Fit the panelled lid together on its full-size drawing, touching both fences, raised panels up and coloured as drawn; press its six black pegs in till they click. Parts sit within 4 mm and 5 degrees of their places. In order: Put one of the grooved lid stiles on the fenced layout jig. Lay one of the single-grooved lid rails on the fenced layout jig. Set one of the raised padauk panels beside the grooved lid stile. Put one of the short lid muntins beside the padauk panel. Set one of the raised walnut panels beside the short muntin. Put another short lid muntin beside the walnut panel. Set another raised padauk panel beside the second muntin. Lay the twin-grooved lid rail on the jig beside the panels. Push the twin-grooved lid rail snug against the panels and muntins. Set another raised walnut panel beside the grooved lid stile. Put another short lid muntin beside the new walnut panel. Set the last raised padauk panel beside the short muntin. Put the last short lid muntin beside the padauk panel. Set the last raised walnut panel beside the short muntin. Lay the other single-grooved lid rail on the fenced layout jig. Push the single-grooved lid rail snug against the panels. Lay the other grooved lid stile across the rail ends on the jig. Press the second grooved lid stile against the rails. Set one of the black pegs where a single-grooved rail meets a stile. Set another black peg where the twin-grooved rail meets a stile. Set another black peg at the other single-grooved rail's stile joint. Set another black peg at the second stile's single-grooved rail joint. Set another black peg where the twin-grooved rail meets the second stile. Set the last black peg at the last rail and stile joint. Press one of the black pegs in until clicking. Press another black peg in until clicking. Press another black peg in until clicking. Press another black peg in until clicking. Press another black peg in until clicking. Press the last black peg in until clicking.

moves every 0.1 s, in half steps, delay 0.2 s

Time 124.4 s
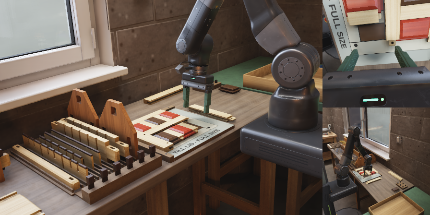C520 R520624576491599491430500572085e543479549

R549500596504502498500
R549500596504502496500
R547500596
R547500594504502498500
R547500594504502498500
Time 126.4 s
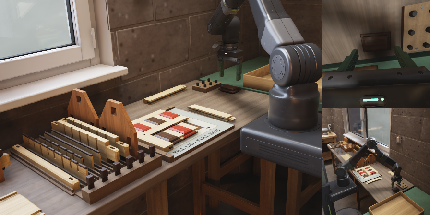C520 R566624668500600500434500575085e567502600

hold
hold
R500498494
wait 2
R498498498
hold
R500502498
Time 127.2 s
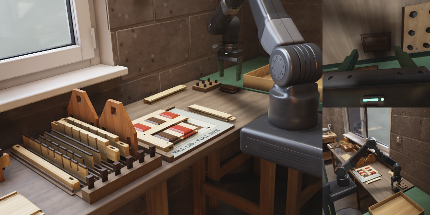C520 R566624667500600500434500575085e567501600

R500522498
R500542498
R500552498
R500548498
R500528498
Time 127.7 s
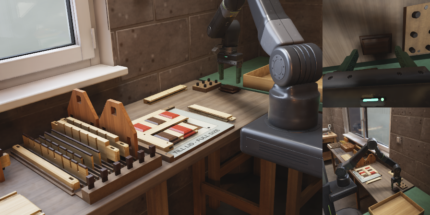C520 R566629668500600500434500575085e567504602

R500508498
hold
R500498498500500500476
hold
hold
hold
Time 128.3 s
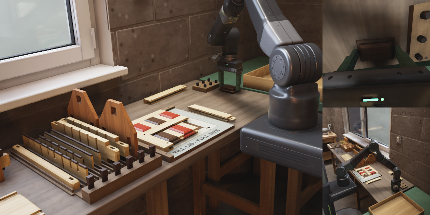C520 R565636668500600500434500575085e566508605

hold
hold
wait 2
R500464496
R497432490
R484434459
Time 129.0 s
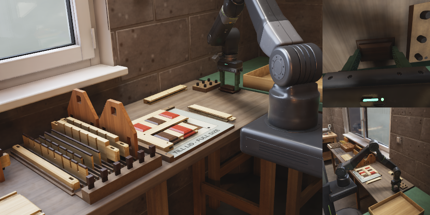C520 R565635668500600500434500575071e566508605

R468458426
R457478408500498500500
R455492400
R455500398498498500500
R455500398
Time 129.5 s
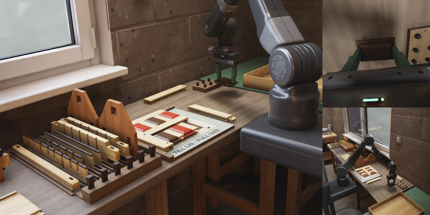C520 R558623652500600501434499575071e564495593

R455500398500498500500
R455500398500498500500
R455500398
R457500398500498500500
R457498398
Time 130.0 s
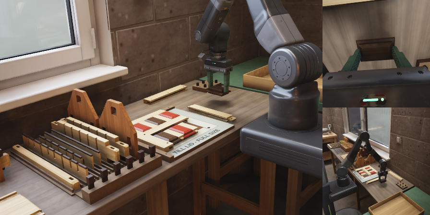C520 R546624625500600500433500574071e556487578

R457498400498498500500
R455500400498496500500
R455500400
R455500398
R457500400498498502500
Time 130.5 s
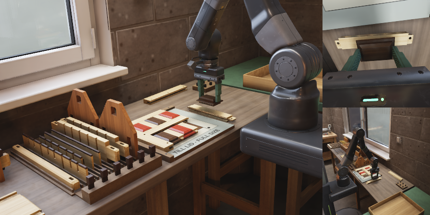C520 R533624598501600500431500572071e548482563

R457500400
R457500402500498500500
R461500414500498500500
R468498432
R482498463
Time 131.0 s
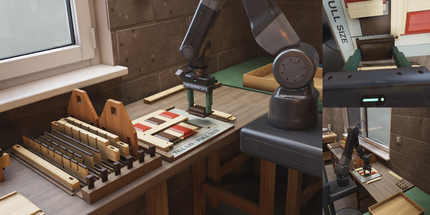C520 R521624571501600501430500571071e541479546

R493500488
R500500500
hold
hold
hold
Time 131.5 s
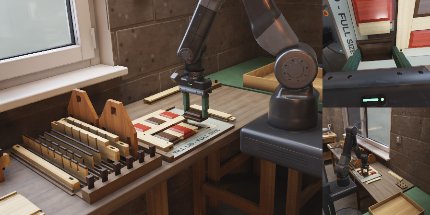C520 R518624564500600500430500571071e539479539

R502498502
hold
R502500502
hold
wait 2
R502514500
